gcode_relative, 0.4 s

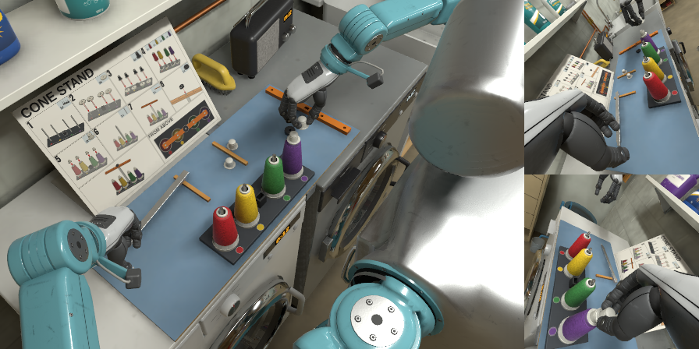R 403 -128 197, 0 0 -100, 61 79 0, 11, tips 15 33 124, 21 57 125, 4 62 126. L 444 313 213, -1 0 -100, -57 82 0, 28, tips 15 -25 125, 21 -68 126, 4 -69 126. Base. Camera 64 435 859, 38 -47 -79, -78 -62 0

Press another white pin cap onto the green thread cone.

T1 G91 G1 X7.5 Y61.0 Z-4.8 A0.0 B0.3 C13.1 S0.0
T1 M100 (index) 0.2 1.3 0.3
T2 G91 G1 X0.0 Y0.0 Z0.0 A0.0 B0.0 C0.0 S28.4
